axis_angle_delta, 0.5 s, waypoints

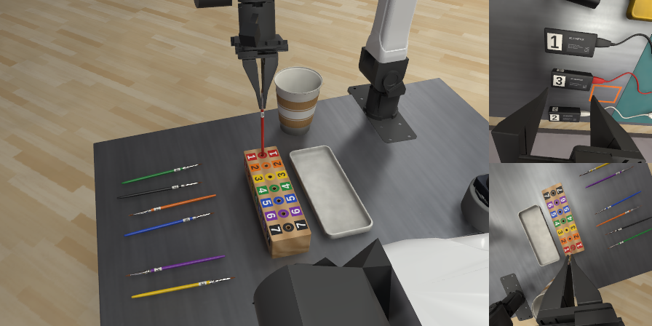R 345 -183 957, 4 33 -94, 99 -15 -2, 4. L 395 296 918, 4 2 -100, 4 100 2, 75. Camera 479 364 1360, -13 -71 -69, -98 21 -2

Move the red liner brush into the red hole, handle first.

right position: 0.0 0.0 -1.3; gripper: 0.0
left position: 0.0 0.0 0.0
